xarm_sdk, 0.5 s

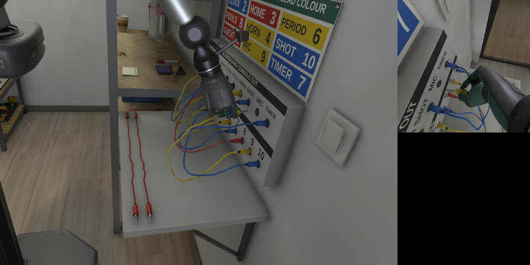R 663 -166 273, 56 40 -72, 1 -88 -47, 2, tips 13 35 125, 16 58 126, 7 45 62, -10 43 56, -22 42 51. Base. Camera 350 -807 607, 28 81 -51, 96 -25 13
arm.set_servo_cartesian([662.5, -165.7, 272.7, -146.9, -30.2, -17.3])
arm.set_gripper_position(14)
arm.move_thumb(13.3, 34.8, 124.5)
arm.move_index(15.6, 57.9, 126.2)
arm.move_middle(6.6, 45.0, 62.2)
arm.move_ring(-9.9, 43.3, 55.6)
arm.move_little(-21.9, 42.0, 50.7)
base.move(0.0, 0.0, 0.0)

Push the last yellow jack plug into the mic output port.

arm.set_servo_cartesian([675.7, -166.0, 276.0, -147.1, -30.4, -18.2])
arm.set_gripper_position(0)
arm.move_thumb(16.3, 52.0, 119.0)
arm.move_index(18.2, 40.1, 119.6)
arm.move_middle(6.5, 45.0, 62.5)
arm.move_ring(-10.1, 42.8, 55.7)
arm.move_little(-21.4, 41.8, 50.9)
base.move(0.1, 0.0, 0.0)
